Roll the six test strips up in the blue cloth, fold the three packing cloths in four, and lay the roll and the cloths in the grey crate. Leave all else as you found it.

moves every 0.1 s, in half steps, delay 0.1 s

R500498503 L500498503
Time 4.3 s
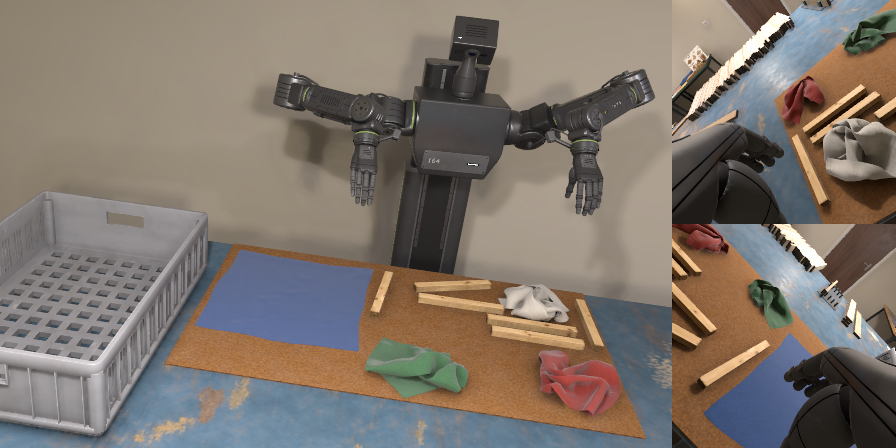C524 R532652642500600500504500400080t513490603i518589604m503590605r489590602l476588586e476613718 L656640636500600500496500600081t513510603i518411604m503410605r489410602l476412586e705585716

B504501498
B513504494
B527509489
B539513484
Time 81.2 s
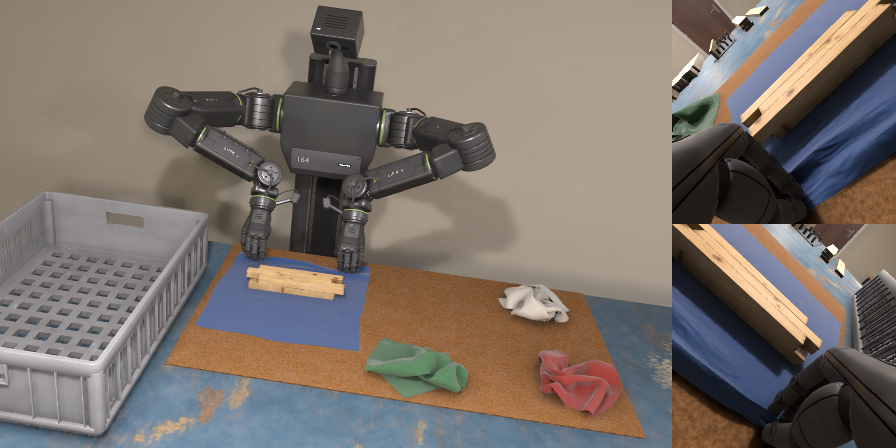C524 R471695628500600499492500400003t513529605i518545606m504544606r490545602l476541592e404618660 L522695623500600500508500600000t513471605i518461605m503461605r489460603l477459592e591615644

Rt500507500i500495499m500499500r500496500 Lt506460475i497519489m501509493
Rt500504499m500498499r500495500 Lt507465478
Rt502521492i499490496m500493497
Rt504534482i498482491m501488494 Lt507467478
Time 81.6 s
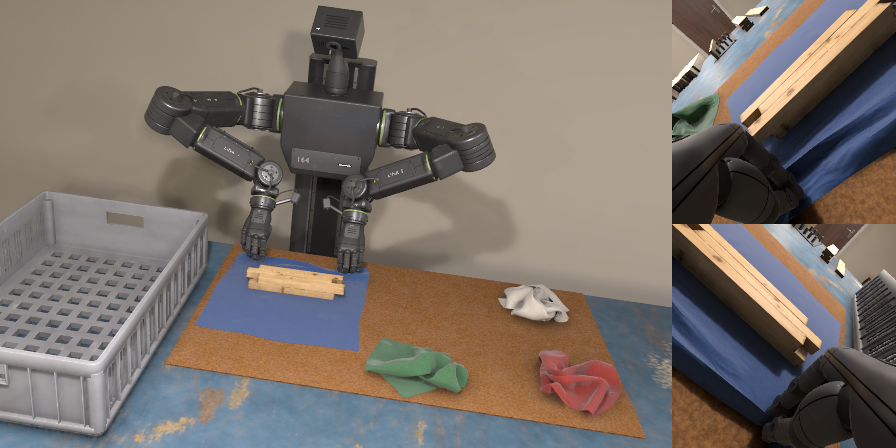C524 R471695628500600500492500400000t513530606i518542605m503543606r489540602l477540591e404618661 L522696623500600500508500600000t512462603i518461605m504460604r489462602l477460592e591615643

Rt506543473i497478488m501486493 Lm501511494
hold
Lt507467477
Ri497477487 Lt507469479i497519489m502511495
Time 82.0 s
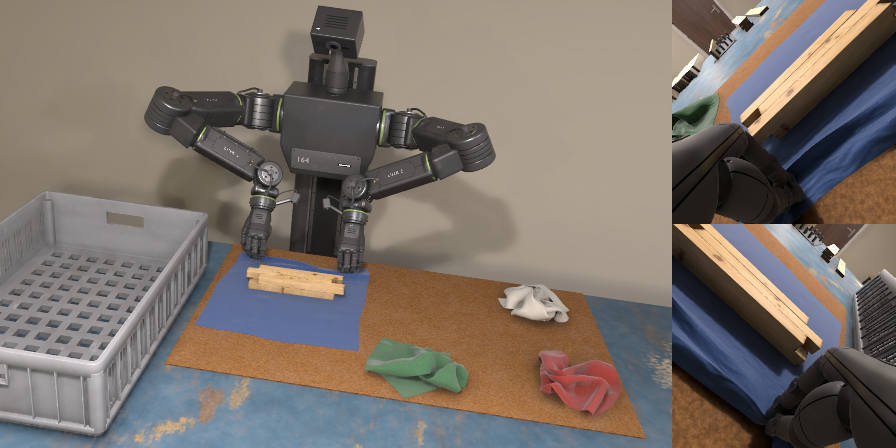C524 R471695628500600500492500400000t513535605i518542605m504540605r490538602l477540591e404618661 L522696623500600500508500600000t511458602i518462604m503462604r489462602l477460592e591615643

hold
Li497520488
hold
hold
hold
hold
hold
hold
hold
hold
hold
Lt507474481
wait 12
L502490501
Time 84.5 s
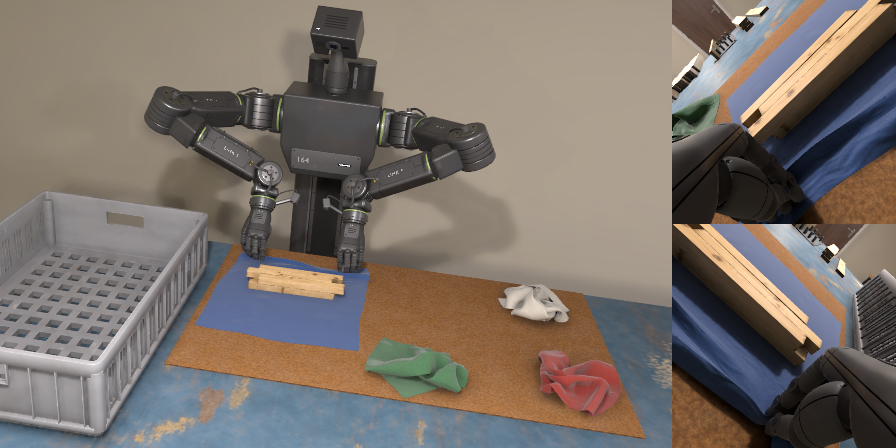C524 R471695628500600500492500400000t513535604i518542605m504540605r490538602l477540591e404618661 L522695623500600500508500600000t511454600i518462604m503463605r489462602l477460592e591615643

L502480501
L500468500
L499466502m502511493
L500468500
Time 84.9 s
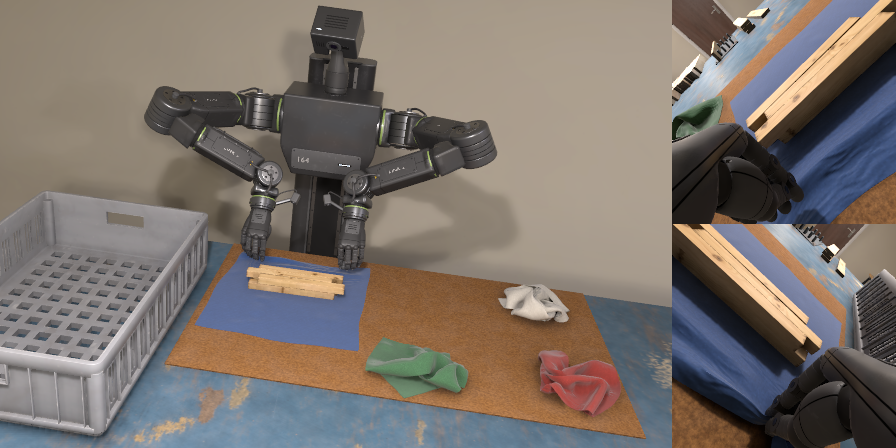C524 R471695628500600500492500400000t513535604i518542605m504540605r490538602l477540591e404618661 L522692623500600500508500600000t511454600i518462604m503462605r489462602l477460592e591614644

L500476500t503493497i499506498m501501498r500497500l500499500e503480507
L502486501t502496499i500503497m500500498r500496500l500496500
Lt500508504i500498500m500497500
Li500499500
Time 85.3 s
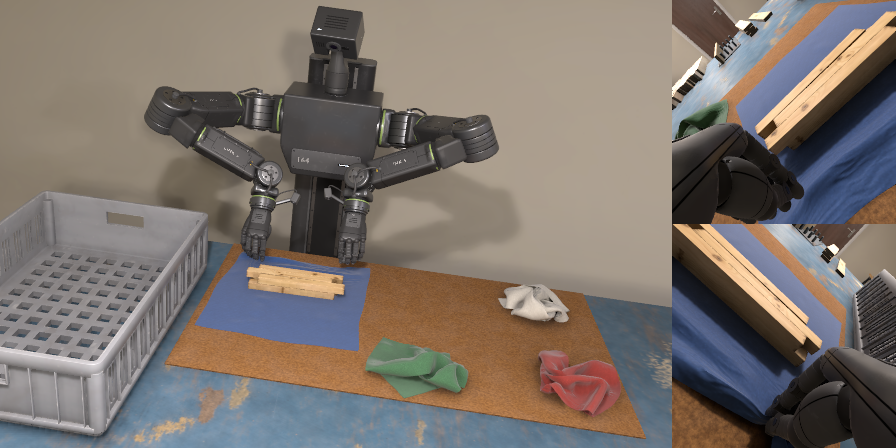C524 R471695628500600500492500400000t513535604i518542605m504540605r490538602l477540591e404618661 L522688622500600500508500600000t512455601i519460604m503460605r489459602l477458592e592610645

L499498502t500505502i500501500m500499500
Lt499507501i501501500
Li501500500
L500500500t498508502m500499501r500499500l500499500
L501500498t498515503i501492502m499491501r499492501l499493501
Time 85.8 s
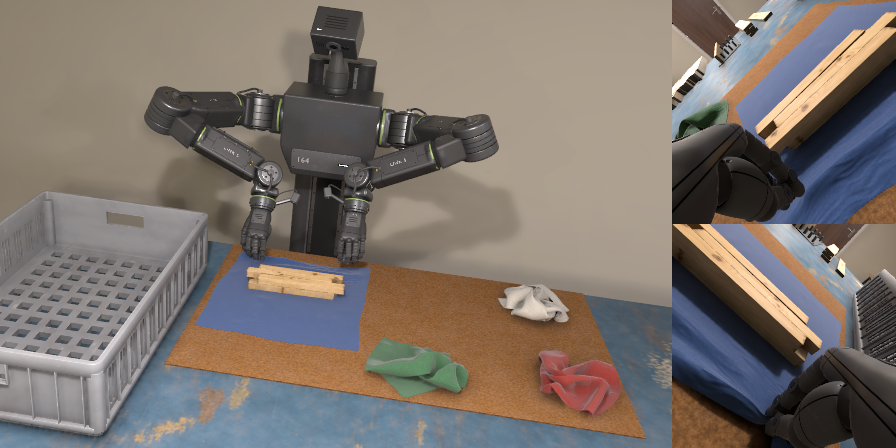C524 R471695628500600500492500400000t513535604i518542605m504540605r490538602l477540591e404618661 L522688623500600500508500600000t512457601i520459605m503459605r489458602l477456592e592610645

L500500497t498527503i502480503m499482502r500485501l498483501
L501498496t498532503i501474502m499474502r500477500l500480500
L499498494i499480499m501485499r501483499l501483499
L499498494t501511499m501490498r500489499
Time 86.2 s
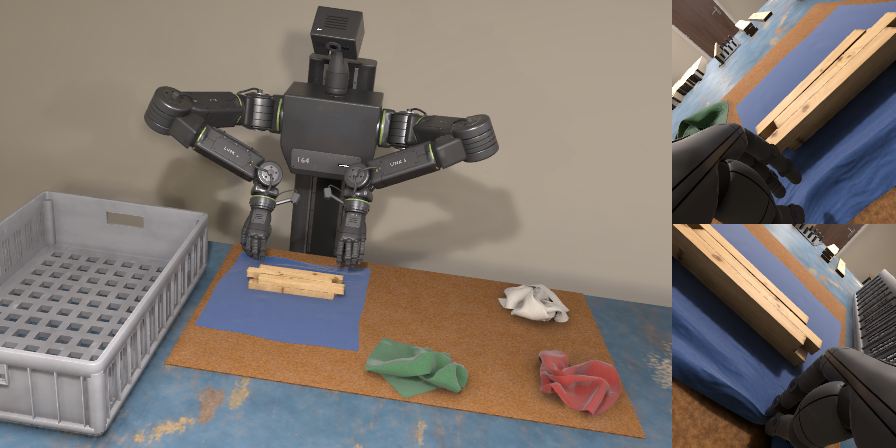C524 R471695628500600500492500400000t513535604i518542605m504540605r490538602l477540591e404618661 L522688622500600500508500600024t510479604i522442608m502443607r489443603l475441593e592610645

L499498494i498496499r500496499l501494499
L499498494t501501500
L499498494
L501498496t501500500i499501499
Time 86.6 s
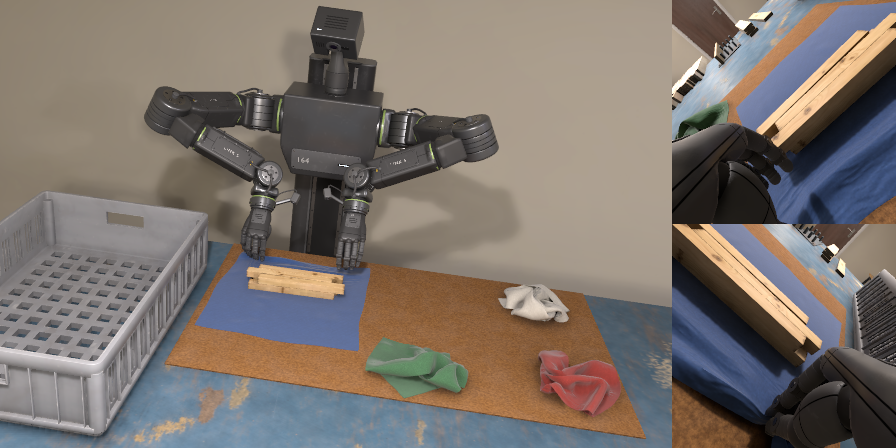C524 R471695628500600500492500400000t513535604i518542605m504540605r490538602l477540591e404618661 L522688621500600500508500600045t511490604i519431606m503433605r489432602l477430592e592610645

L501498496t501500500
L501498496
Lt501499500i499500500m501500500
L500498497
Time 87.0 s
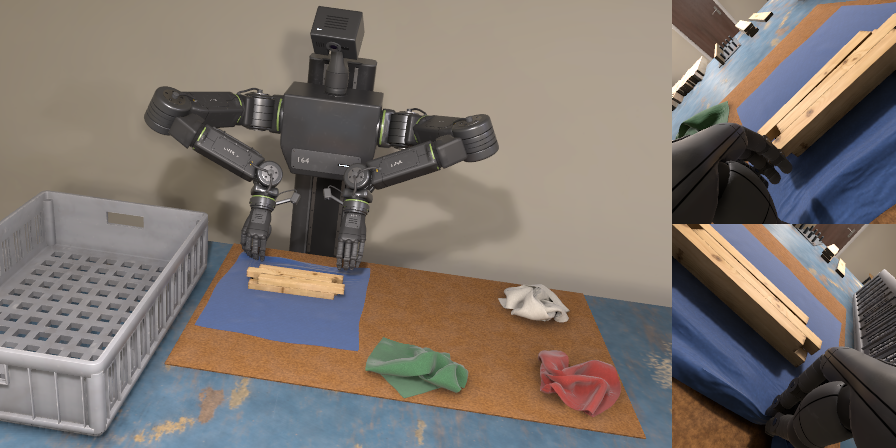C524 R471695628500600500492500400000t513535604i518542605m504540605r490538602l477540591e404618661 L522688620500600500508500600045t512490604i519432605m503433605r489432602l477430592e592610645

hold
hold
hold
L499510504
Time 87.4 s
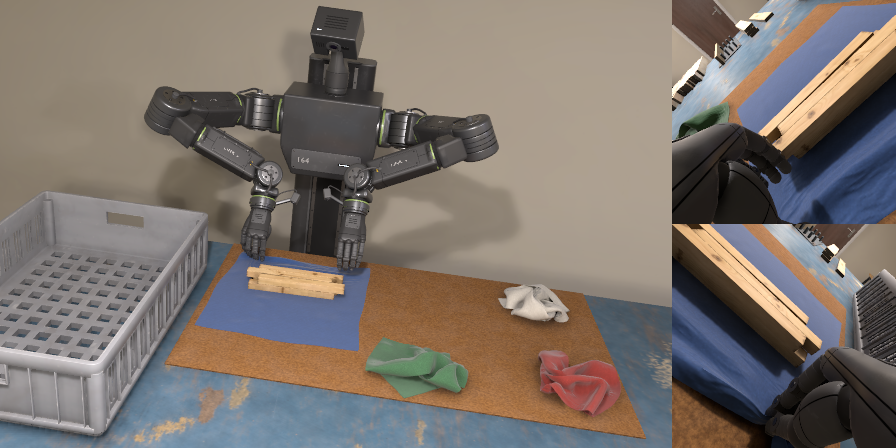C524 R471695628500600500492500400000t513535604i518542605m504540605r490538602l477540591e404618661 L522688619500600500508500600044t512489604i518432605m504433605r489432602l477430592e592610645

L501522508
L502534511
L502538511
L500534510
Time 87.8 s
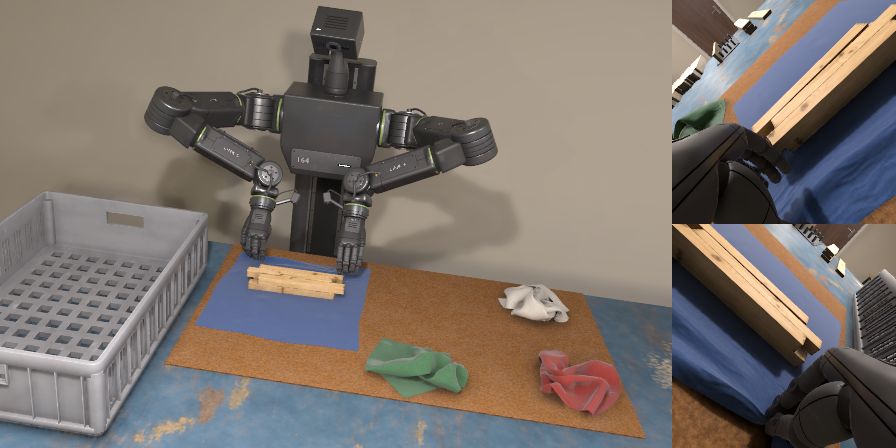C524 R471695628500600500492500400000t513535604i518542605m504540605r490538602l477540591e404618661 L522691620500600500508500600044t512489604i518432605m504433605r489432602l477430592e592612645

L500526507e493512493
L501514506
hold
hold
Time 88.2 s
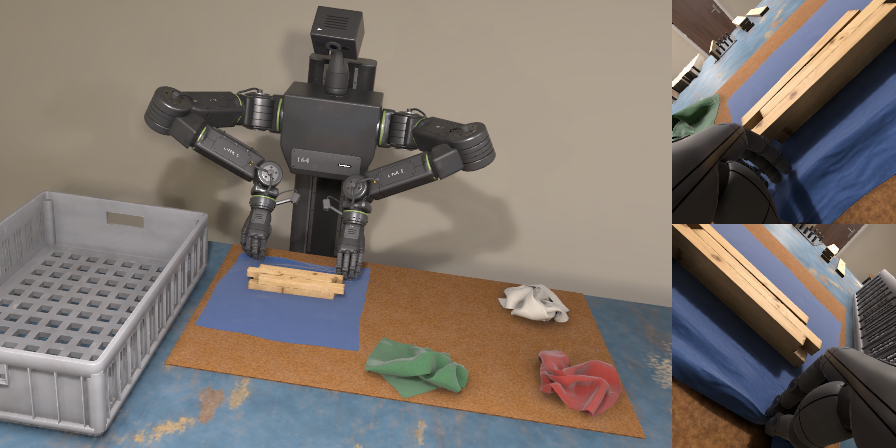C524 R471695628500600500492500400000t513535604i518542605m504540605r490538602l477540591e404618661 L522695621500600500508500600044t512489604i518432605m504432605r489432602l477430592e591615643

hold
Lt500497500i500503500m500502500r500503500l500503500
Lt500495500i500505500m500505500r500505500l500505500
L500502500l500505500
Lt500496500i500505500m500505500r500505500l500505500
Lt500497500i500505500m500505500r500505500l500505500
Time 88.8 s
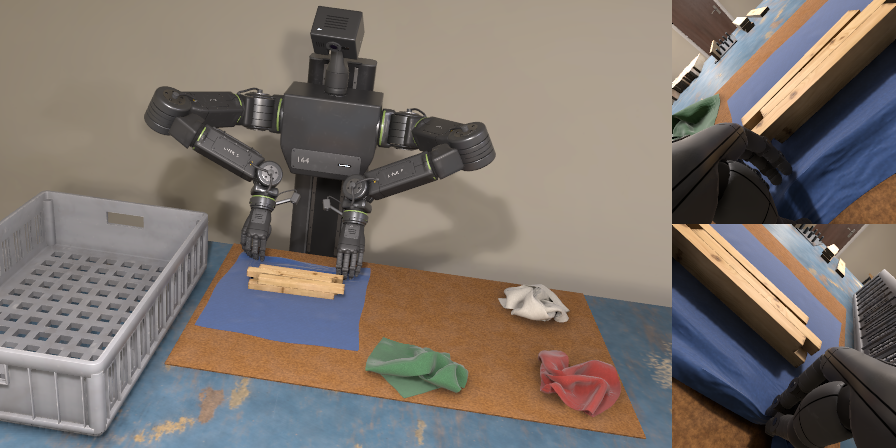C524 R471695628500600500492500400000t513535604i518542605m504540605r490538602l477540591e404618661 L522695621500600500508500600038t512485604i518434605m504436605r489436602l477434592e590615643

Lt500497500i500505500r500505500l500505500
Lt500496500i500505500m500505500r500505500l500505500
Li500505500m500504500r500505500l500505500
Lt500497500i500506499m500504500r500505500l500505500
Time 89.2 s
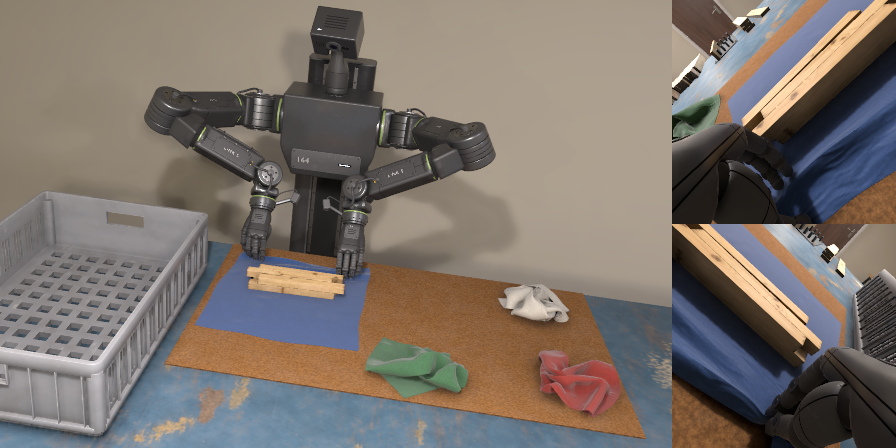C524 R471695628500600500492500400000t513535604i518542605m504540605r490538602l477540591e404618661 L522695621500600500508500600031t512482604i518436606m504441605r489442602l477441592e590615643

Lt500497500m500504500r500505500l500505500
Lt500497500i500506499m500504500r500505500l500505500
Lt500496500i500504500m500505500r500505500l500505500
Li500503500r500505500l500505500
